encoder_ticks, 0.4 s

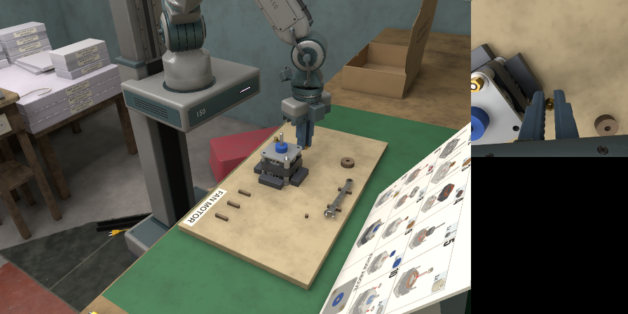R joints 32 36 34 118 -34 35 42, 499 -38 75, 0 0 -100, 29 96 0, 9. Torso joints 528. Camera 890 -704 545, -57 61 -55, 75 65 -5
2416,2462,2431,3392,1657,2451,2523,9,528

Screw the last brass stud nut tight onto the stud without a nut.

2569,2475,2620,3378,1577,2560,2003,0,528
